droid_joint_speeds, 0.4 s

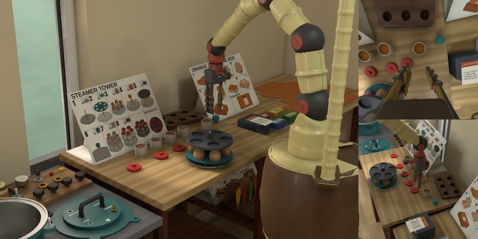R joints 43 14 30 89 1 48 -5, 454 -386 123, 0 2 -100, -62 -78 -1, 43. Torso joints 226. Base. Camera 75 1824 928, 22 -91 -36, -97 -24 0

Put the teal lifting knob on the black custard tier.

[0.20, 0.42, -0.12, -0.44, -0.01, 0.13, -0.92, 0.68, 0.000, 0.000, 0.000, 0.000]
